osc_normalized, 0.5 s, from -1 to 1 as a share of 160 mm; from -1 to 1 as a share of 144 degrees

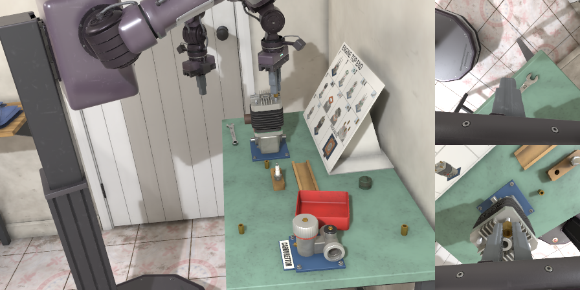R 548 -59 225, 0 1 -100, -83 -56 0, 12. L 426 252 151, 0 0 -100, 97 25 0, 0. Base. Camera -99 -1223 755, 31 83 -47, 91 -41 -11

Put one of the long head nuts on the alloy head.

[0.001, -0.002, -0.044, 0.000, 0.000, 0.000, 0.99, 0.000, 0.000, 0.000, 0.000, 0.000, 0.000, 0.99, 0.000, 0.000, 0.000]
